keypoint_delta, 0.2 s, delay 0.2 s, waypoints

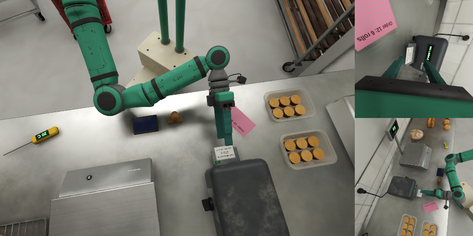R 168 640 154, 14 50 -85, 8 -87 -49, 73. Camera 1617, 0 94 34, 100 0 0

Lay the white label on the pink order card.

R502504492502502502502503501
